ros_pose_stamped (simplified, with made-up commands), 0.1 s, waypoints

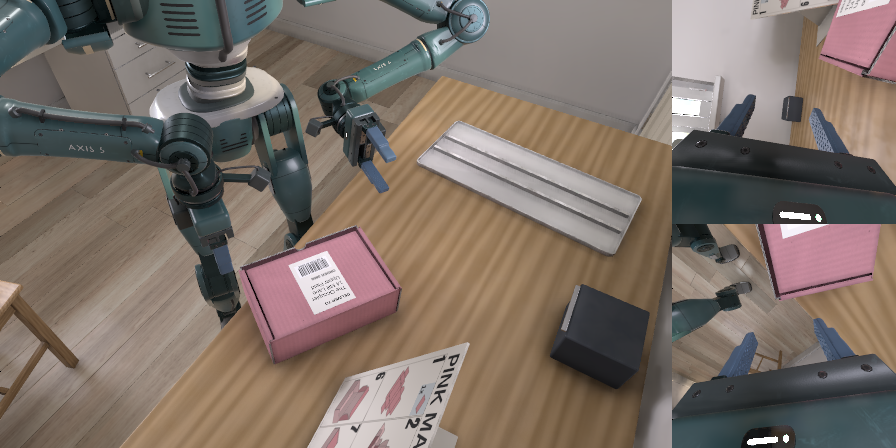R 419 -135 164, -3 0 -100, 100 -1 -3, 78. L 397 186 176, 99 -1 -13, -13 1 -99, 75. Base. Camera 923 -175 744, -59 30 -75, 45 90 0
right_pose: {position: {x: 0.4195, y: -0.1348, z: 0.1639}, orientation: {x: -0.711, y: -0.703, z: 0.008, w: 0.011}}
right_gripper: {position: 0.0778}
left_pose: {position: {x: 0.3973, y: 0.1858, z: 0.1763}, orientation: {x: -0.527, y: 0.538, z: -0.466, w: 0.465}}
left_gripper: {position: 0.0746}
base: {forward: 0.0000, left: 0.0000, turn_left: 0.000}

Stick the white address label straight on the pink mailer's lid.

right_pose: {position: {x: 0.4012, y: -0.1801, z: 0.1776}, orientation: {x: -0.712, y: -0.702, z: 0.006, w: 0.010}}
right_gripper: {position: 0.0804}
left_pose: {position: {x: 0.3962, y: 0.2016, z: 0.1739}, orientation: {x: -0.528, y: 0.537, z: -0.466, w: 0.464}}
left_gripper: {position: 0.0800}
base: {forward: 0.0000, left: -0.0001, turn_left: 0.000}
